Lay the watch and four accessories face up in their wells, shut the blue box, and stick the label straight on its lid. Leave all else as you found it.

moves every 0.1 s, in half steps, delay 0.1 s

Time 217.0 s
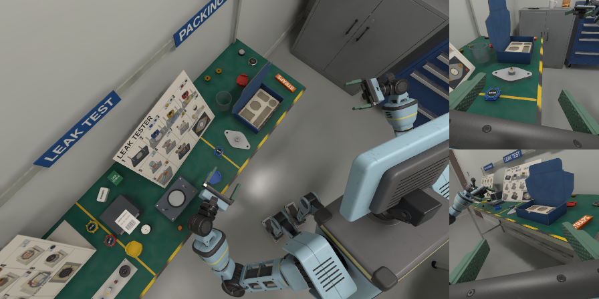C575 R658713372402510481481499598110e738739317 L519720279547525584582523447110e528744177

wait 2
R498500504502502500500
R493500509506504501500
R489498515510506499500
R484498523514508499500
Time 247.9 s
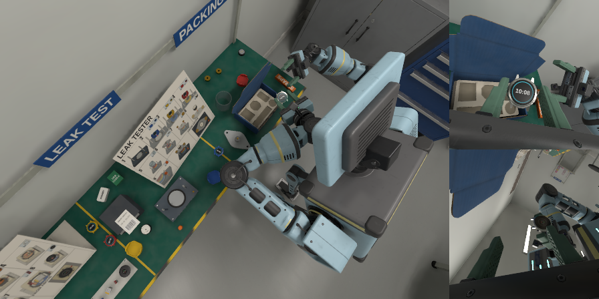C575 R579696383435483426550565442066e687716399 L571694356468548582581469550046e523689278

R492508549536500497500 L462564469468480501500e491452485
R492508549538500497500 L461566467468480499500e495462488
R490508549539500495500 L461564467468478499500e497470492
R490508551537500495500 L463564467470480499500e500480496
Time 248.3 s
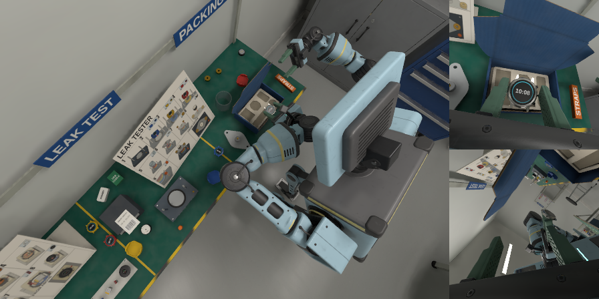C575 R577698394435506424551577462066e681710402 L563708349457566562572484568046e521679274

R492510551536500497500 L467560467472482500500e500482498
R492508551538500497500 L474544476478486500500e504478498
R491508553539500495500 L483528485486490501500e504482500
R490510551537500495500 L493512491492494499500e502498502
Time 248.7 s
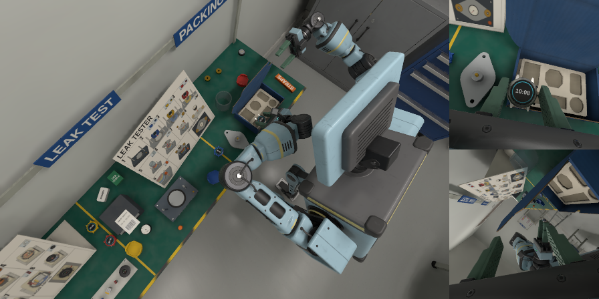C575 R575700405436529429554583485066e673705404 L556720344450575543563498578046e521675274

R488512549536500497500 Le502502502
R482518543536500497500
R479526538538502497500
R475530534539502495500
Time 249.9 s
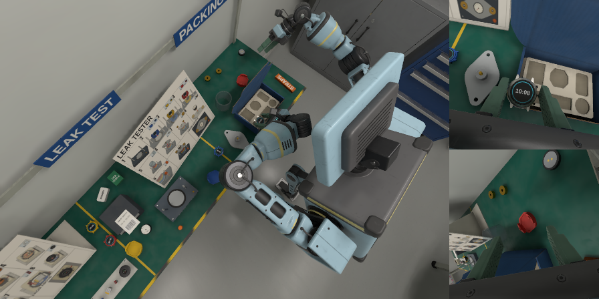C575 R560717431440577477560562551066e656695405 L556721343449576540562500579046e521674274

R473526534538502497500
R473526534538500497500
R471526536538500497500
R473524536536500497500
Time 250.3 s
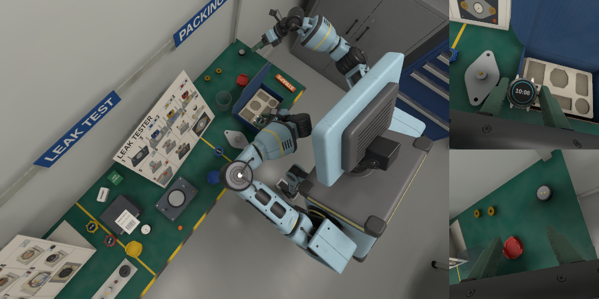C575 R554723438442582500561543566066e652695404 L556721343449576540562500579046e521674274

R473524536536500497500
R473526534538500497500
R473524534539500495500
R473522532536500497500
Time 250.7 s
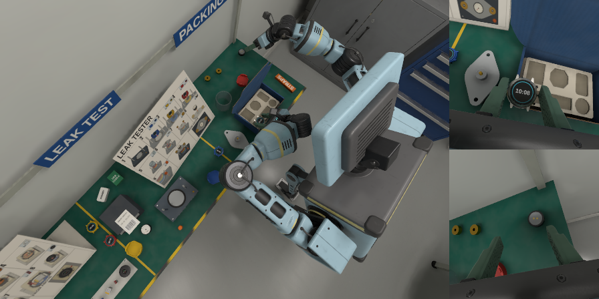C575 R548729446445580523562521576066e648696403 L556721343449576540562500579046e521674274

R473520530534500499500
R482518525526500498500
R487510515518500498500
hold
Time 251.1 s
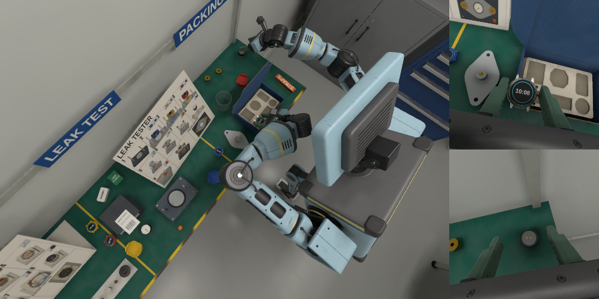C575 R543733452446574541562502578066e644698402 L556721343449576540562500579046e521674274

R500500502
hold
R500500500
R498502500
R496514502
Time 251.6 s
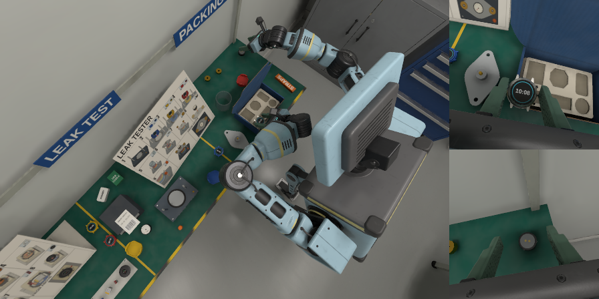C575 R543733453447573542562500578066e643698401 L556721343449576540562500579046e521674274

R496528504
R494544505
R491552507
R492546505e491514491
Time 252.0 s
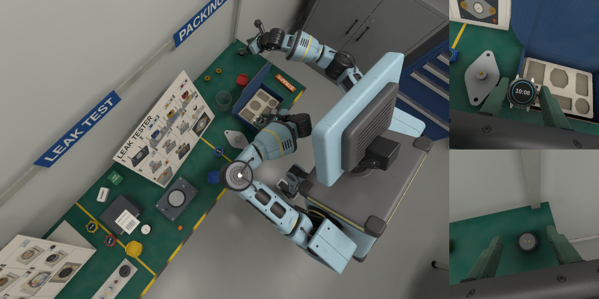C575 R542738454447573542562500578066e642700401 L556721343449576540562500579046e521674274

R494536503e491510493
R496524502500502502500e494508496
R498516500
R500506502
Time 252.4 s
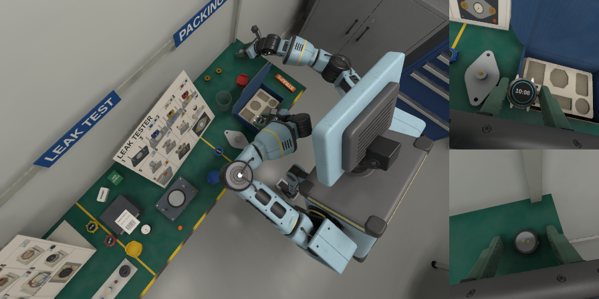C575 R540747455447573543563500578066e639703399 L556721343449576540562500579046e521674274

hold
hold
R500500498500500500468
hold
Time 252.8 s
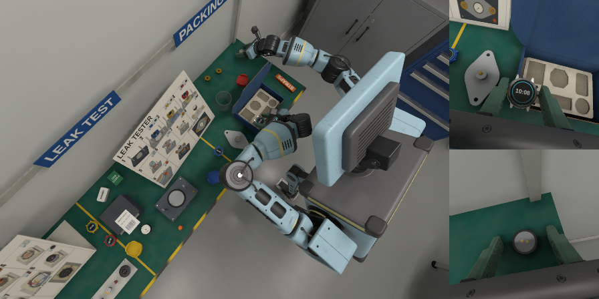C575 R540748455447573543563501578066e639703399 L556721343449576540562500579046e521674274

hold
hold
hold
hold
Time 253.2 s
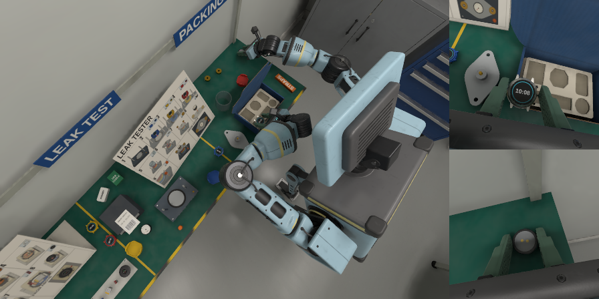C575 R540748455447573543563500578037e639703399 L556721343449576540562500579046e521674274

R500496500500500500496
R500474500
R500448502
R500436502 L500500500
R500440500
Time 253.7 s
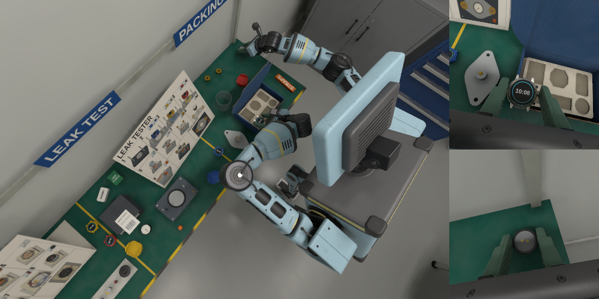C575 R540740455447573543563501578037e639701400 L556721343449576540562500579046e521674274

R500464500
hold
R500500500
hold
L500500502
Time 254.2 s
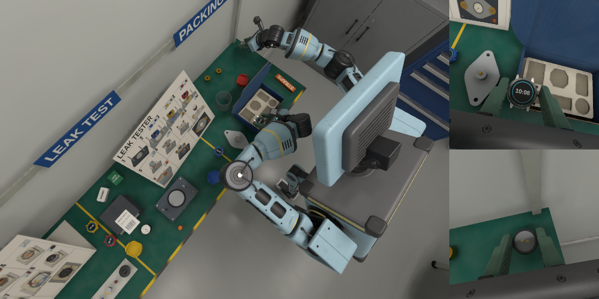C575 R540734455447573543563501578037e640697400 L556721343449576540562500579046e521674274

L499506516
L499514536
L498522566
L497530588
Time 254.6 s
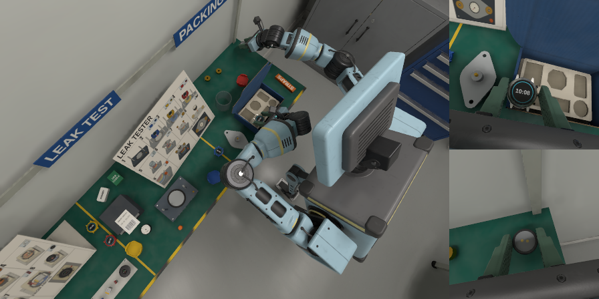C575 R540734455447573543563500578037e640697400 L556722347449577540562500579046e523675276

L496534596502502502500
L496532594
L498526574
L500516548
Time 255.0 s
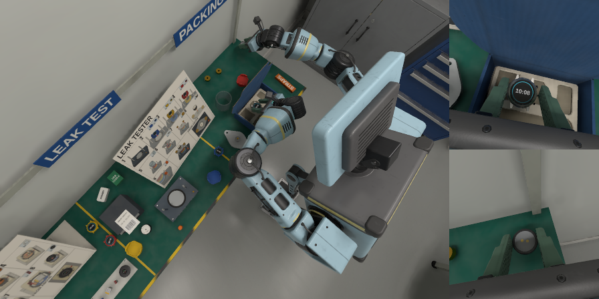C575 R540734455447573543563501578037e640697400 L555729367449576540562500579046e531680286

L500508524
hold
hold
hold
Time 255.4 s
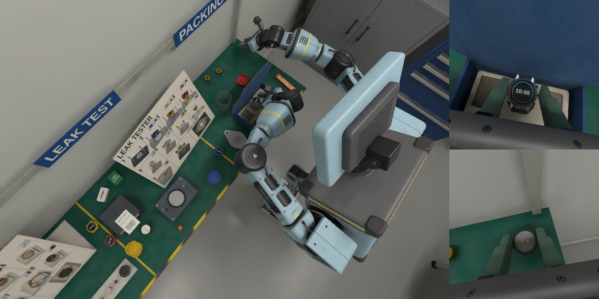C575 R540734455447573543563501578037e640697400 L555732373449576541562500578046e535682290

L502508500
L504518502
L508530503500500498500
L510536503
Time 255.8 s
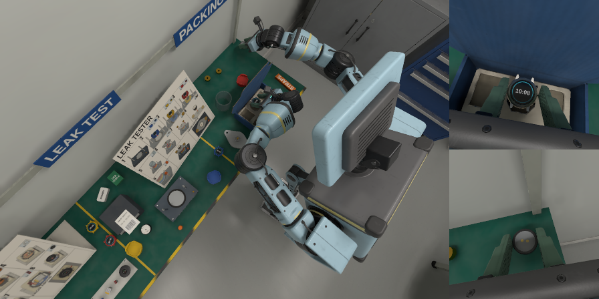C575 R540734455447573543563501578037e640698400 L556735373449576540562500578046e535683290

L508536503
L504532500
L500524500500502500500
L500518500
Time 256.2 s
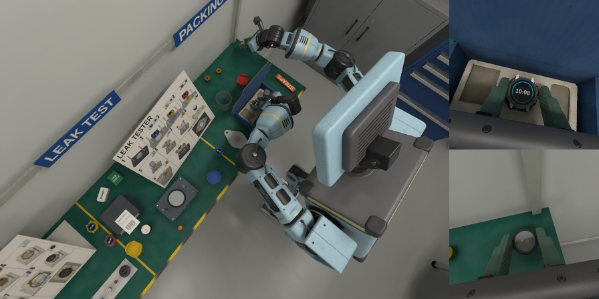C575 R540734455447573543563501578037e640698400 L557742374450576541562499578046e536688291

L500512500
L500508500
hold
hold
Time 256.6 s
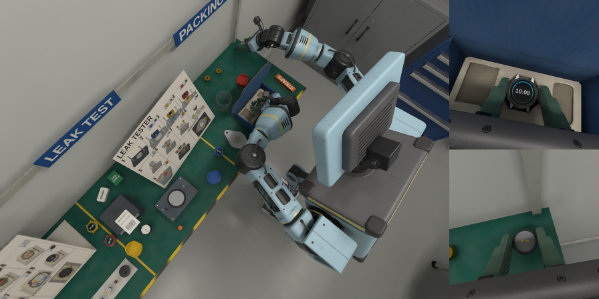C575 R540734455447573543563501578037e640697400 L557744374450576541563499578046e536689291

R515494491500498500500 L500502500498500500510
R534484481 L500502500498500500506
R557472469500494500500
R576464458500492500500 L498500498
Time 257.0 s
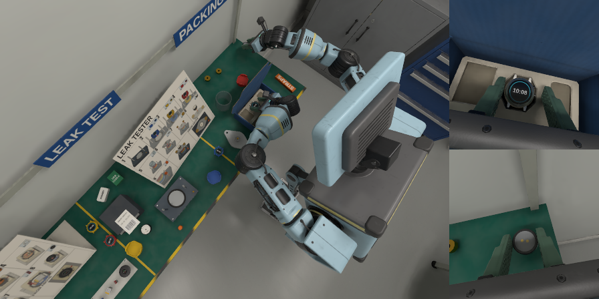C575 R545731452446573542562500579037e645697402 L557744374450576541563499578052e536689291

R586460453500492498500 L498490498
R588460451498492498500 L500474500e500478500
R589456449498492500500e600476502 L500450498
R589458449500492500500 L499436494
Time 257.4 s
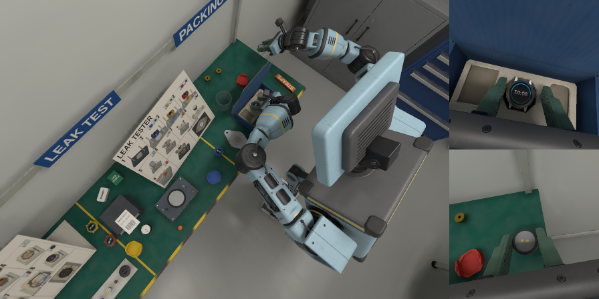C575 R564723441444573539557500582037e666695405 L557740374450577541563500578052e536687291

R587460447500492498500 L486440475500498498500
R581464445498492498500 L474456454498496498500
R562476431498490500500 L460472432498494498500
R539490415498490500500 L451482416498494498506
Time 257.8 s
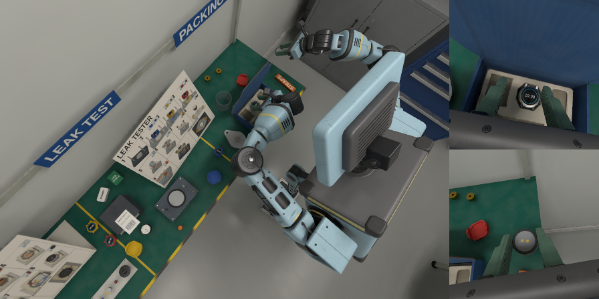C575 R582714429442573536552500585037e687691403 L553729366450577539561500579052e532680286

R510504403500492500500 L447488409498494496500
R486512399500494500500 L447490409498494496500
R472518399498494498500e465500511 L447490409496494496500e449488417
R468516407498494498500e449498512 L447490409496494496500e451488416
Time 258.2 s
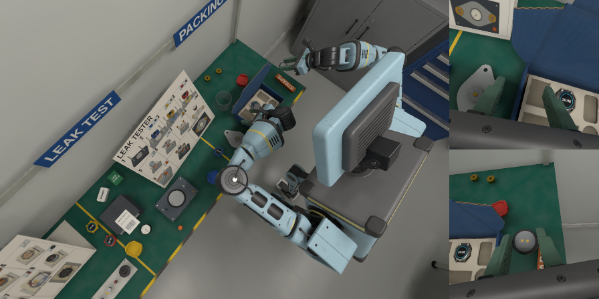C575 R583716408440573533548499588037e691691402 L541726347450579537558499581058e518678270

R472512427500494500500 L447490409498494496500e458492408
R480510452 L447490409498494496500
R492504477 L449488409496494498500
R499500494 L449488409496492498500
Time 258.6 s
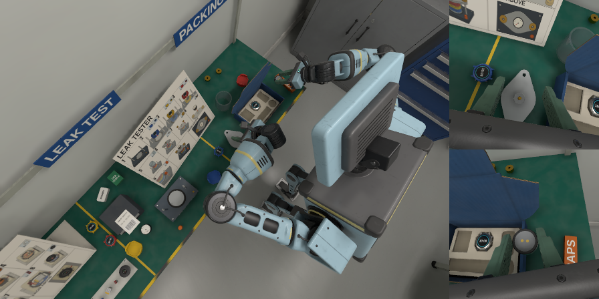C575 R578718394439573531545499589037e682691404 L529723327451581533554498584058e509677250

L449488409498492496500
L449488409498494496500e491500391
L449490411498494496500e499496390
R500500500 L453490418498494496500
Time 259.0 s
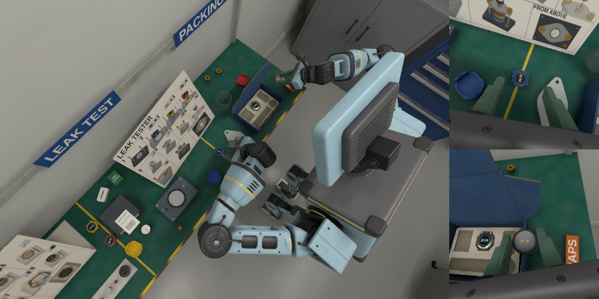C575 R578718394439573531545499589037e682691404 L518720307451582530550498586058e505677226

L463492437498496498500
L477496460498498500500
L490498481498498500500
hold
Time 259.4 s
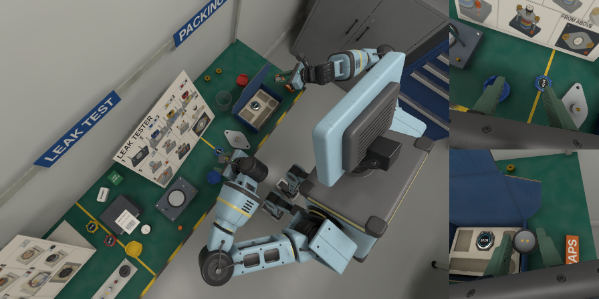C575 R578718394439573531545499589037e682691404 L511719295452583528548498588058e506678209

hold
hold
B500503498
B500507494
B501513489
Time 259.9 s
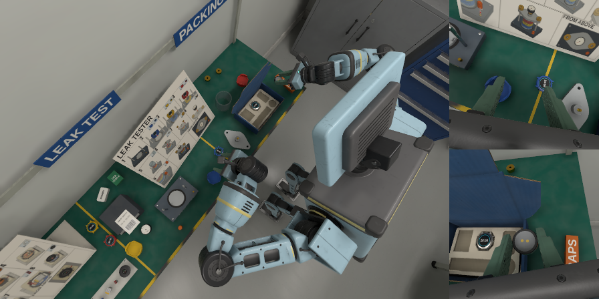C575 R578718394439573531545500589037e682691404 L511719295452583527548499588058e506678208

B502518485
B503522481
B504526478
B504529475
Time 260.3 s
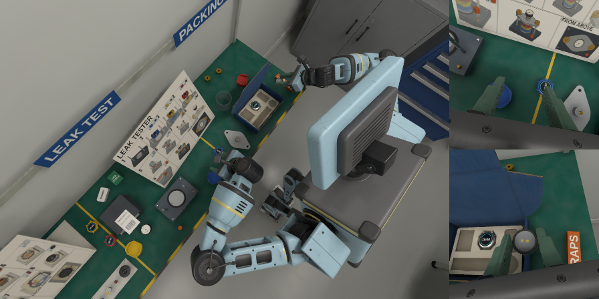C575 R579718392441573534549499587037e683691397 L507719295453583530552499586058e499678209

B504532473
B505534471
B505535470
B505536469
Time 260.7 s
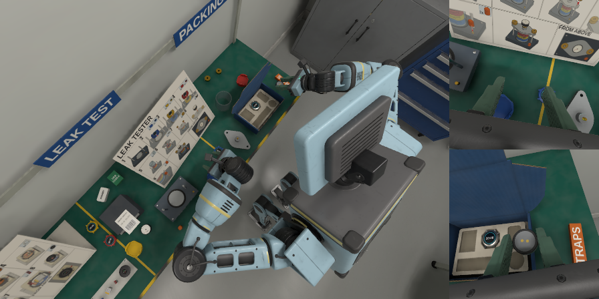C575 R579718387444573538556499583037e683691384 L500719297456583533558499581058e484678212

B505536469
B505535470
B505534471
B504531473
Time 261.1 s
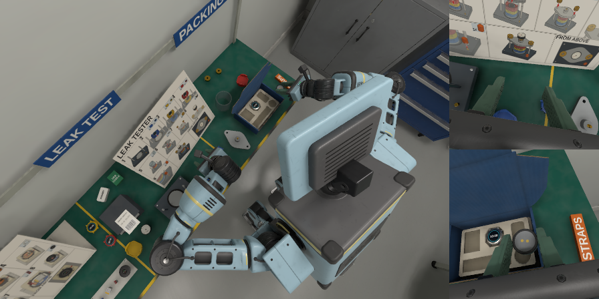C575 R579718382448573544563499577037e683691369 L492719300459583537566499575058e469678217

B504528476
B503525479
B502521482
B502517486
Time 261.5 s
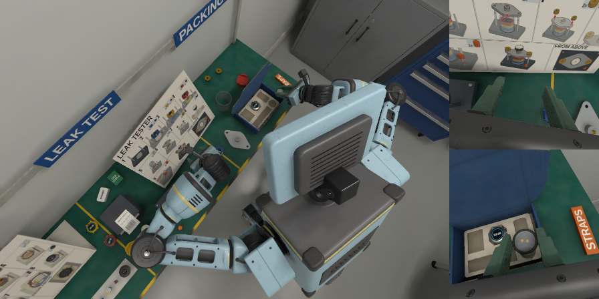C575 R579718378451573547569499572037e681691357 L486719303462583540571499570058e456678221

B502512490
B501507494
hold
hold
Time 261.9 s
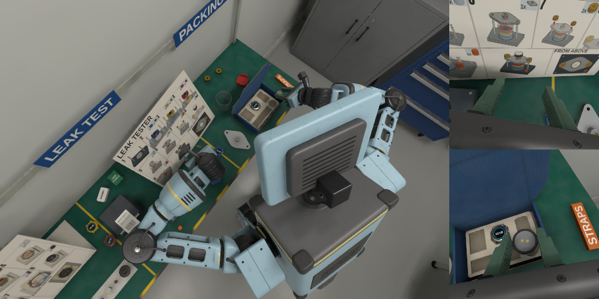C575 R579718376453573549571499570037e680691352 L483719304463583542574499568058e451678224

hold
hold
hold
R502528502
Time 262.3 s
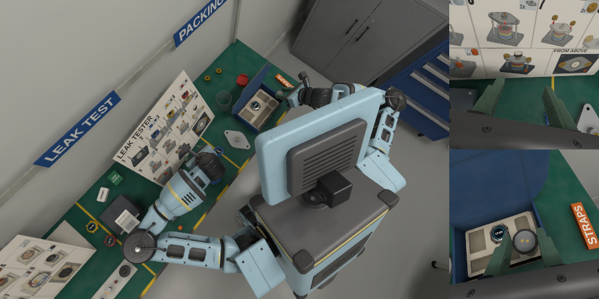C575 R579718376453573549571499570037e680691352 L483719304463583542574499568058e451678224

R502554504
R502566504
R502560504500500502500
R502536502
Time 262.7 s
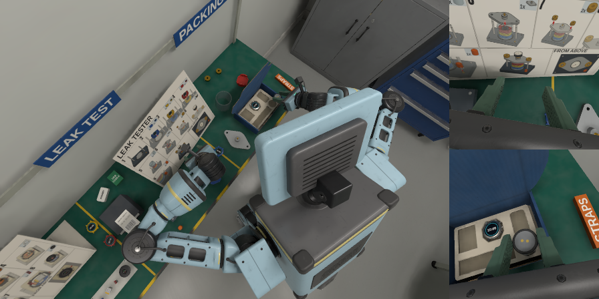C575 R579729377453573549571499570037e681695351 L483719304463583542574499568058e451678224

R502512502
hold
hold
R496510498
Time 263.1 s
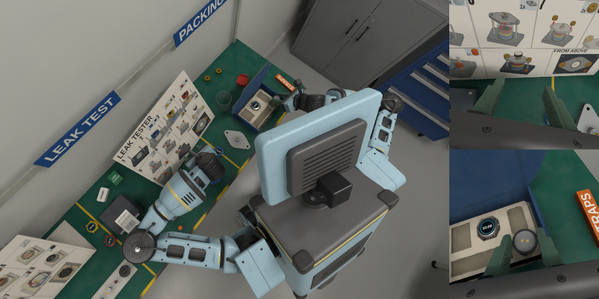C575 R579732378452573549572500570037e682697351 L483719304463583542574499568058e451678224

R492522497500498500500
R492534499
R494540499
R496536498e494506501
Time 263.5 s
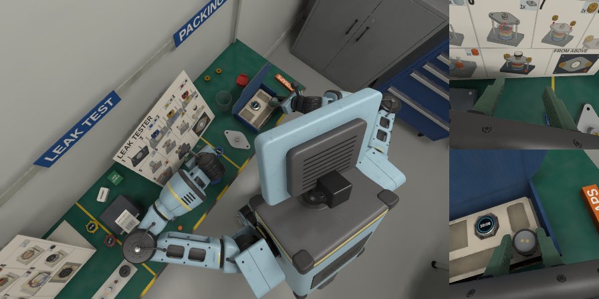C575 R578738377452573549571500570037e681699351 L483719304463583542574499568058e451678224

R498526498e496500502
R500516500e498504500
R500510500
hold
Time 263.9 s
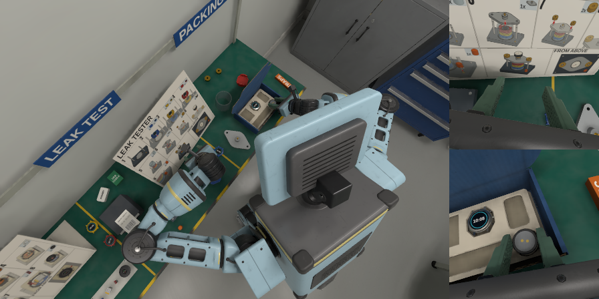C575 R578743377452573549571500570037e681700351 L483719304463583542574499568058e451678224

hold
R500502500498500500510 L495488490
R500502500498500500505 L490474477
L481454458
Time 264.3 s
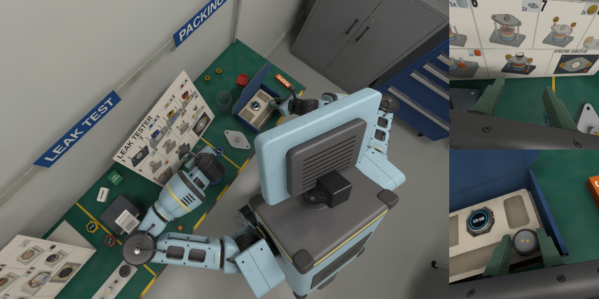C575 R578743377452573548571500571045e681700351 L482717302463583542574499568058e451678223

R500500500 L475438444
R500488500 L469430437
R500470500 L465432437498500498500
R502448502 L453446440494496498500
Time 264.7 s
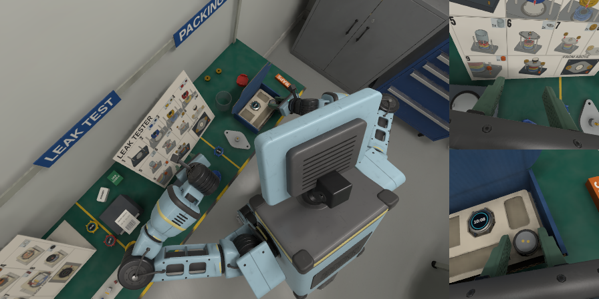C575 R578742377452573548571500570042e681700351 L476703290463583542574499568058e451675209

R507436507 L438462445488494495500e509498439
R524450524500498498500 L422478449483490493500
R542470544500496498500 L410490454479488492500
R561492561498496500500 L405498458479488492500
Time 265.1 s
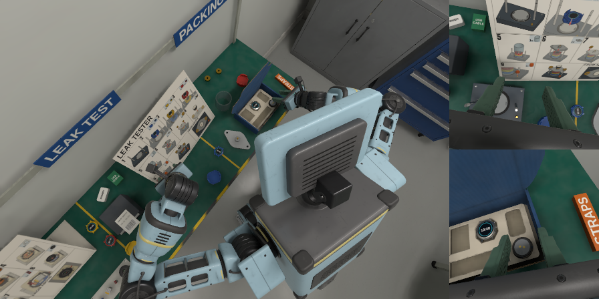C575 R581730381452574548570500571042e683696350 L461696278465588531570502572058e452675195

R572504572496498498514 L405498458481488492500
R576510575496500496500 L405496458482490495500
R572510572498502496500 L403496458484490495500
R556508555498502496500 L403496458486490497500
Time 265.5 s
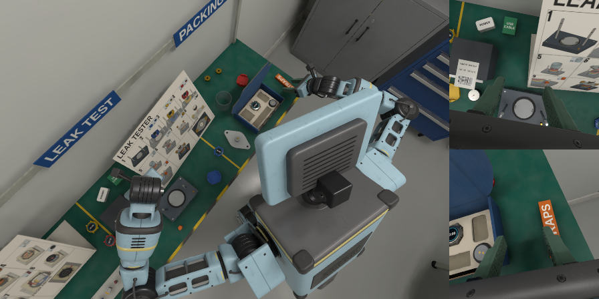C575 R597731396453576545569500572056e693693343 L440695269468594515564509576058e453678191

R537506535498502498500 L403496460488492497500
R519504518498502498500 L405498462490494497500e500498502
L408504468492494499500e500496504
L421522485496494502500e500498504
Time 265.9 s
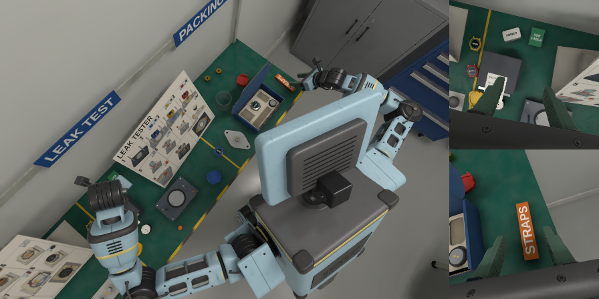C575 R604732403454577545570500571056e696693341 L419694261471596506560513579058e453679191

L438546503498494502500
L454568522502496504500
L463582535506498504500
L467586539512500505500
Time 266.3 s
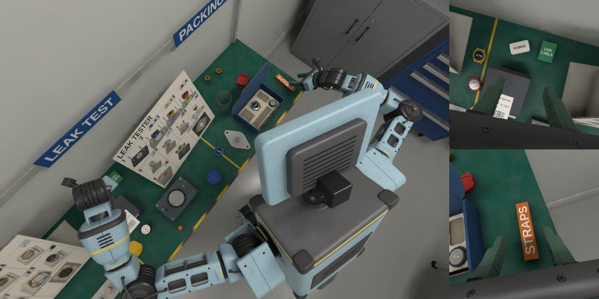C575 R604732402454577545570500571056e696693341 L406706262470595504557514581058e452680192

L468588543517502507500
L468586543523504510500
L471580540527506510500
L477560532523506508500
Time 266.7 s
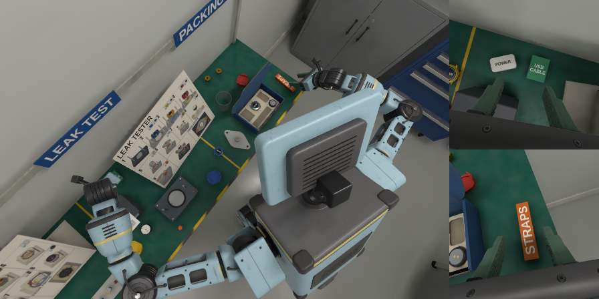C575 R604732402454577545570500571056e696693341 L399725271466592518558506581058e452684192

L486538523516504505500
L493518511510502503500
hold
hold
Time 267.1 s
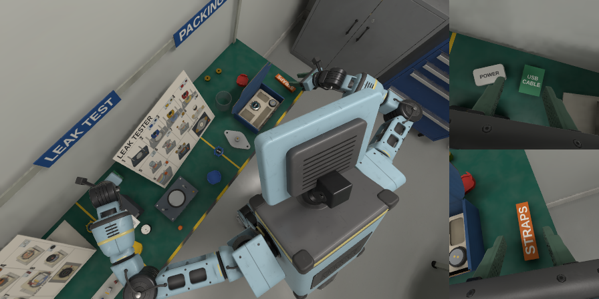C575 R604732402454577545570500571056e696693341 L396733275463589528560500580058e453687191

L502500502
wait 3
L502500502
hold
hold
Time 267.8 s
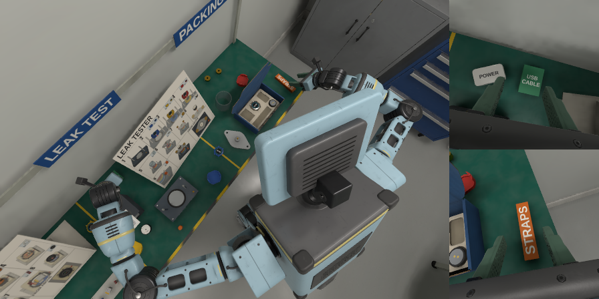C575 R604732402454577545570500571056e696693341 L397733275463589528560500580058e453687190

hold
L497512510
L494528520500502500500
L494544528500504500500
